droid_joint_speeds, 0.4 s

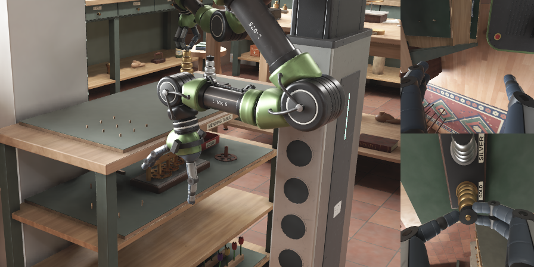R joints 25 48 62 -35 -92 -120, 659 -554 150, 1 2 -100, 3 100 2, 19, tips 0 -19 128, 12 16 130, -12 18 130. L joints -3 -51 143 0 -108 0, 176 216 -8, 39 -2 -92, -92 5 -39, 126, tips 0 75 145, 12 -74 147, -12 -74 147. Torso joints 577. Base. Camera -633 1328 565, 52 -80 -31, -83 -55 3

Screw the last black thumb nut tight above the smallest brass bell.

[0.00, 0.16, -0.31, -0.07, -0.25, 0.54, 0.86, 0.000, -0.013, 0.001, 0.000, 0.006, 0.003, 0.000, 0.008, 0.003, 0.00, 0.00, 0.00, 0.00, 0.00, 0.00, 0.00, 0.000, 0.000, 0.000, 0.000, 0.000, 0.000, 0.000, 0.000, 0.000, -0.001, 0.000, 0.000, 0.000]
